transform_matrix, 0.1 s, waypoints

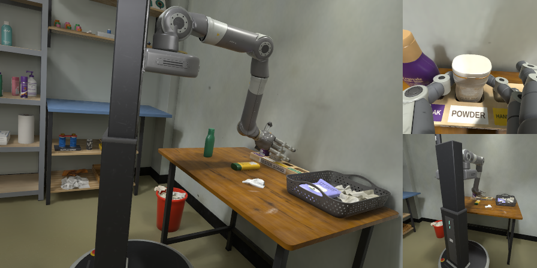R 729 252 843, 85 29 -44, 33 -95 0, 50, tips 0 -37 176, 30 95 177, 0 36 178, -30 95 176. Base. Camera -46 -1096 1162, 23 95 -19, 97 -21 13
matrix: 0.416 0.325 0.849 0.729 0.145 -0.946 0.291 0.252 0.897 0.002 -0.441 0.843; gripper: 0.050; thumb: 0.000 -0.037 0.176; index: 0.030 0.095 0.177; middle: 0.000 0.036 0.178; ring: -0.030 0.095 0.176
base: 0.000 0.000 0.000

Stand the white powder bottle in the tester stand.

matrix: 0.420 0.321 0.849 0.729 0.148 -0.947 0.285 0.252 0.895 0.006 -0.445 0.842; gripper: 0.058; thumb: 0.000 -0.041 0.176; index: 0.030 0.094 0.177; middle: 0.000 0.039 0.178; ring: -0.030 0.096 0.176
